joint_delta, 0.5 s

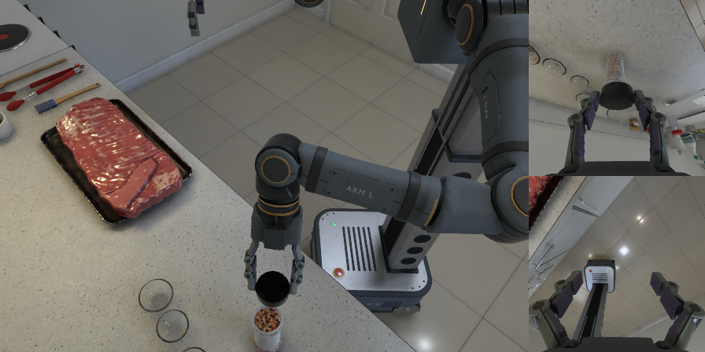R joints 56 0 60 0 -116 0, 641 -215 231, 0 0 -100, 0 -100 0, 106. L joints -3 69 108 45 -98 -80, 423 525 182, 4 42 -91, -100 9 0, 58. Torso joints 875. Camera 430 802 817, 2 -63 -78, -100 -2 0

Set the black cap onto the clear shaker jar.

L503482437478540451492
